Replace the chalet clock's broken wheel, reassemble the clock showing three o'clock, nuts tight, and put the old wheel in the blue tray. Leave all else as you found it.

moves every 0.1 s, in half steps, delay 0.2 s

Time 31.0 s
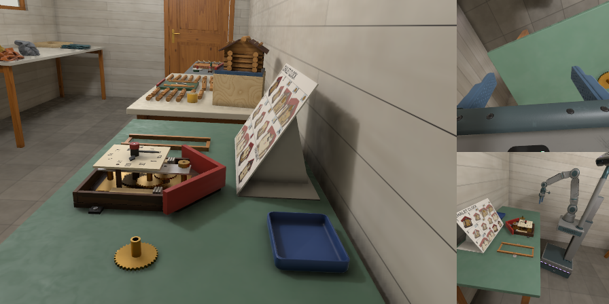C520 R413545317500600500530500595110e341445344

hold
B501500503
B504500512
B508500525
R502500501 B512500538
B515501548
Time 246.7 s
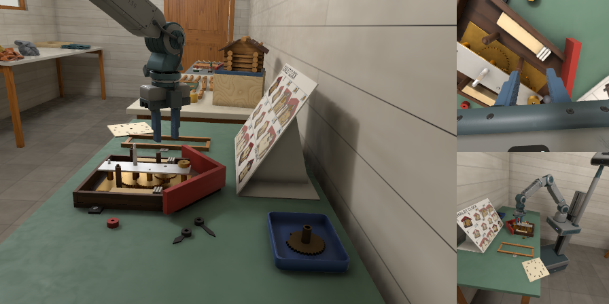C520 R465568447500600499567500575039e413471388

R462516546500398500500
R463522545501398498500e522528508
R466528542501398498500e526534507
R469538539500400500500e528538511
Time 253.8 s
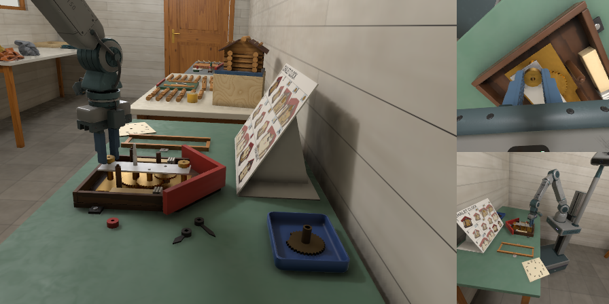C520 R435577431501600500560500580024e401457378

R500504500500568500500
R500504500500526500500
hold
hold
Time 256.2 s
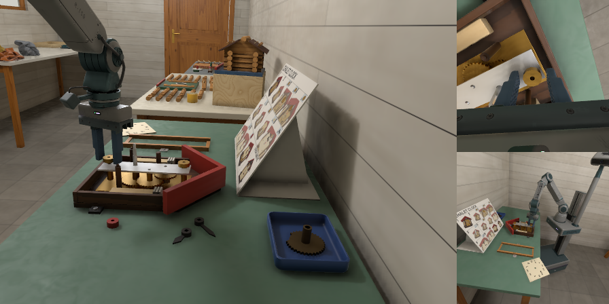C520 R435577431500600500408500538039e413467363

R499500502498388499500
R501500498501388498500e529540470
R500500500501388498500
R500500500500388500500e530544475
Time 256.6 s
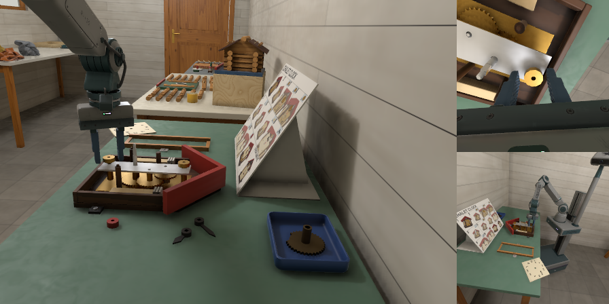C520 R436577431500600500410500457039e420474357

R500500500498388499500
R501500498500386497500e523542480
R500502500501386498500
R500502500500388500500e521544482
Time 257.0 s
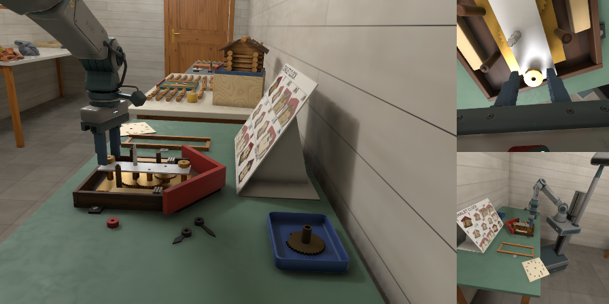C520 R436577431500600500473500404039e426483351

R500500500498388499500
R500498500500388500500e518540486
R500500500500396500461
R501502498500434500500
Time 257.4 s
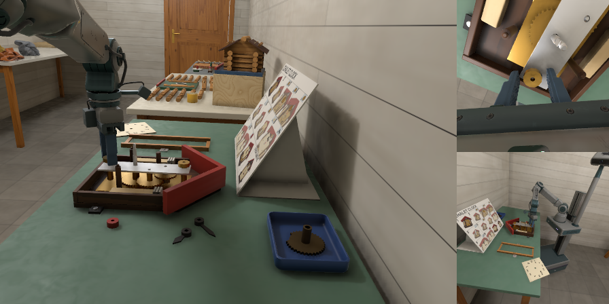C520 R436577431501600500563499422039e430492347

R500500500
hold
R501500498500508500500
R501500498500548500500e495486503
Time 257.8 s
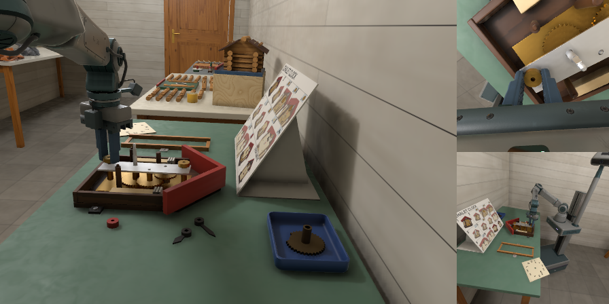C520 R435577431500600500588500453024e432497346

R501500498500594500500
R500500497500614500500e482462511
R498500499500618500500
R498500499499620502500e480458517
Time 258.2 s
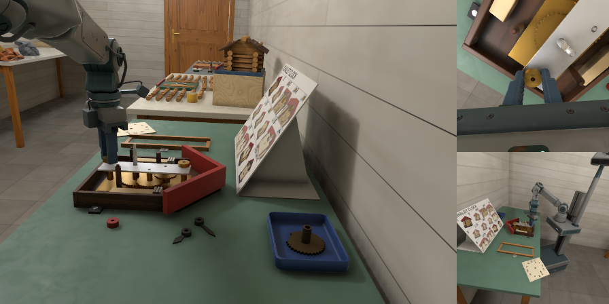C520 R436577431500600500559500419024e431494347

R500500500499620502500
R500500500499618502500e477458520
R500500500500618500500
R499500502500618500500e475458526
